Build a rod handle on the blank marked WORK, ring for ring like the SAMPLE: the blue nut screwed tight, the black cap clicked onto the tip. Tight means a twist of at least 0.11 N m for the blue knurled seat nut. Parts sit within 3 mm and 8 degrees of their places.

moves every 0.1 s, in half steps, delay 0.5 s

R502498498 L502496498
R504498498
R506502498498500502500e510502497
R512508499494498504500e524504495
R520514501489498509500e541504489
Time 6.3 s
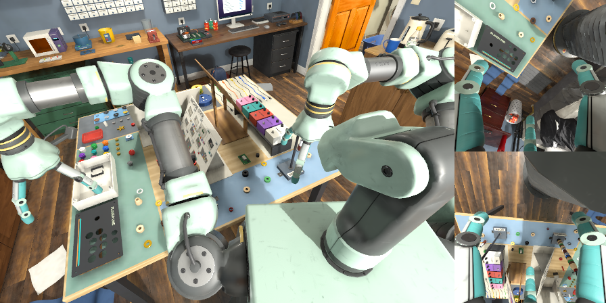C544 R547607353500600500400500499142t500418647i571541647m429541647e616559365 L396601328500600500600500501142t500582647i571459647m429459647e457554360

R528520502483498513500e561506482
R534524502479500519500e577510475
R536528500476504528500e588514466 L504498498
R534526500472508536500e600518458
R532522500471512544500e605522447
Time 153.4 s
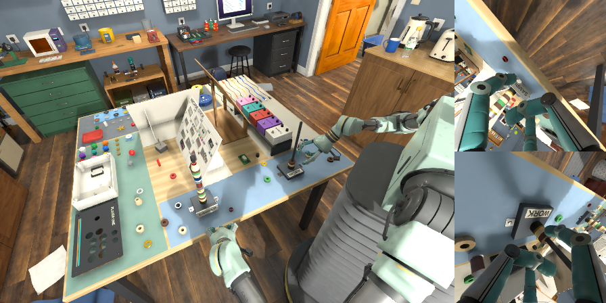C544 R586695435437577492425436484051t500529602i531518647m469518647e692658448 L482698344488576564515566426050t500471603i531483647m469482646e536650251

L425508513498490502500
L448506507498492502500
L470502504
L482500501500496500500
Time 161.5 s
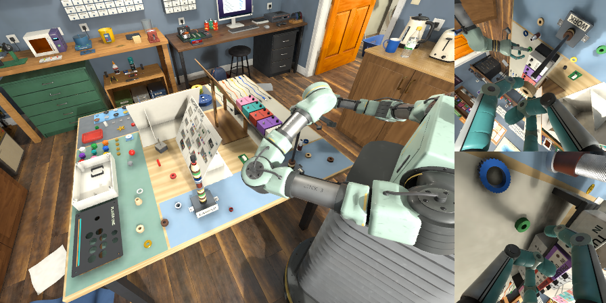C544 R586701497435575488426434486051t500529602i531518647m469518647e679648460 L569630429510576565488565425035t500471603i519490647m476489648e519621349

L502504496
L500504496
L500504496
hold
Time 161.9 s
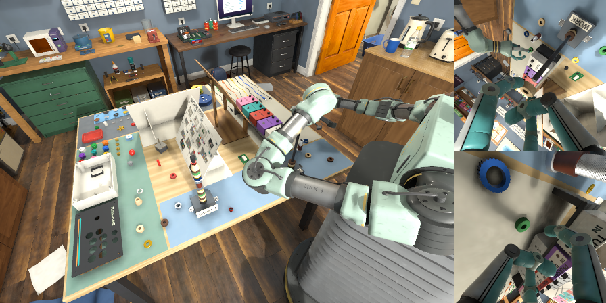C544 R586701497435575488426434486051t500529602i531518647m469518647e679648460 L570631429510575565487566426035t500471603i519490647m476489648e520622350

hold
hold
hold
hold
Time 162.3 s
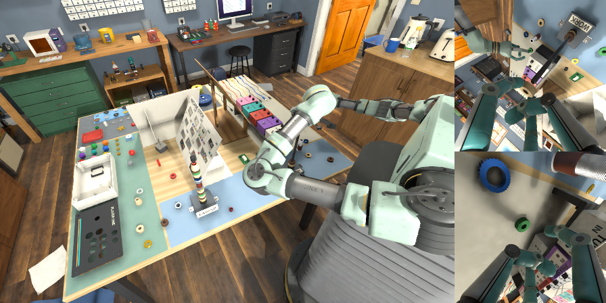C544 R586701497435575488426434486051t500529602i531518647m469518647e679648460 L570632429511575565487566426035t500471603i519490647m476489648e520624350

hold
hold
L500496494
R500496496 L498498494
hold
L500498496
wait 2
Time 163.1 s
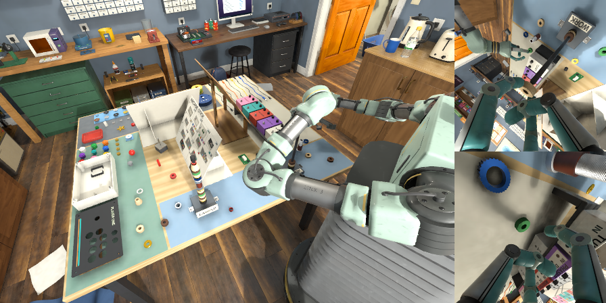C544 R586701497435575488426434486051t500529602i531518647m469518647e679648460 L570632429511575565487566426035t500471603i519490647m476489648e520624350

R500496498
L502502496
L504508496
L506516498
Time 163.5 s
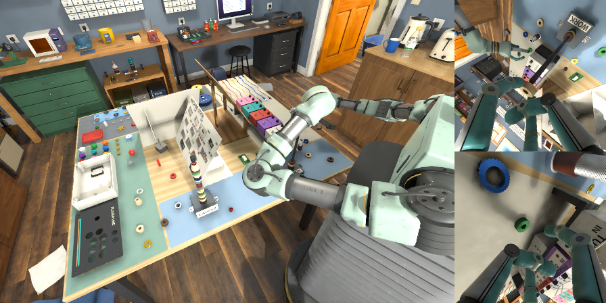C544 R586701497435575488426434486051t500529602i531518647m469518647e679648460 L569633429511575565487566426035t500471603i519490647m476489648e520624349

L506522498
L504528498e512536495
L502538496e513546491
L500552496e517558485
L500570496e521572477
